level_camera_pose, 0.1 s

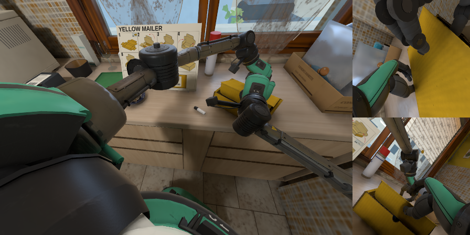R 249 293 357, 35 72 61, 35 -70 63, 38, tips 16 18 124, 24 71 125, 6 71 125, -10 40 66, -21 39 59. L 340 357 458, 19 95 26, -82 0 58, 14, tips 14 -33 124, 24 -62 126, 7 -61 125, -10 -40 66, -22 -39 59. Base. Head 34 46. Camera 413, -4 77 63, 100 6 0
R562573339535572561535430563038t500500500i500500500m500500500r500500500l500500500 L585589364519595526418500558014t500500500i500500500m500500500r500500500l500500500 B500500500 E500500

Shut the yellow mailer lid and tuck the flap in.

R564577340529581551538441571022t497513499r499500500 L585590364519595526419500558015t505501500i501500500
